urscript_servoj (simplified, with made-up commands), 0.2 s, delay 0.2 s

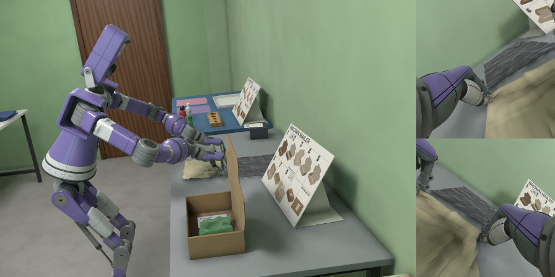R joints 82 29 -86 86 5 -57 83, 629 -76 27, 32 1 -95, 95 1 32, 0, tips 16 40 125, 23 51 126, 8 49 126, -13 47 122. L joints 81 33 -83 83 7 -51 80, 646 122 24, 31 -1 -95, -95 -1 -31, 0, tips 18 -41 125, 24 -53 126, 7 -47 125, -12 -47 122. Torso joints 444. Base. Camera 493 -1744 779, 5 94 -33, 99 -8 -9
right: servoj([1.4313, 0.5077, -1.4949, 1.5037, 0.0875, -0.9890, 1.4540])
right: rq_move(255)
right: set_thumb([0.016, 0.040, 0.125])
right: set_index([0.023, 0.051, 0.126])
right: set_middle([0.008, 0.049, 0.126])
right: set_ring([-0.013, 0.047, 0.122])
left: servoj([1.4173, 0.5762, -1.4475, 1.4539, 0.1179, -0.8860, 1.4014])
left: rq_move(255)
left: set_thumb([0.018, -0.041, 0.125])
left: set_index([0.024, -0.053, 0.126])
left: set_middle([0.007, -0.047, 0.125])
left: set_ring([-0.012, -0.047, 0.122])
set_torso([0.444])
set_base([0.000, 0.000, 0.0000])

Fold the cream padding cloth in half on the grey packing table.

right: servoj([1.4439, 0.4995, -1.4956, 1.4800, 0.1484, -0.9911, 1.4175])
right: set_thumb([0.019, 0.074, 0.108])
right: set_index([0.019, 0.032, 0.117])
right: set_middle([0.005, 0.038, 0.120])
left: servoj([1.4371, 0.5681, -1.4547, 1.4293, 0.1898, -0.8910, 1.3555])
left: set_thumb([0.019, -0.075, 0.108])
left: set_index([0.019, -0.032, 0.117])
left: set_middle([0.005, -0.038, 0.121])
left: set_ring([-0.012, -0.048, 0.122])
